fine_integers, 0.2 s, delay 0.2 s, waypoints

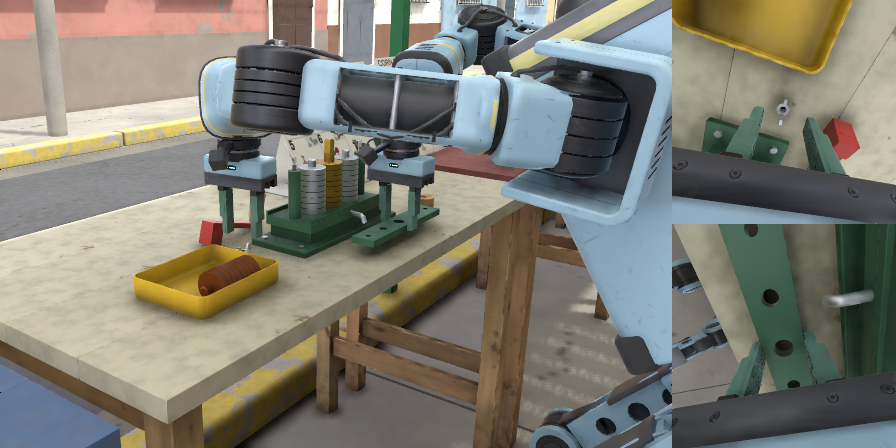R 419 -24 834, -1 -1 -100, 100 -6 -1, 44. L 592 206 850, -1 0 -100, 100 7 -1, 46. Base. Camera -100 1039 1201, 50 -81 -30, -85 -53 1
41874,-2428,83414,-22844,-21551,141,4387,59220,20620,85048,-21355,-22994,103,4573,0,0,0

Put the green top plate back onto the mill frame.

42516,-2296,87567,-22774,-21494,-19,2978,59176,20625,85090,-21360,-23003,92,4573,-83,31,4
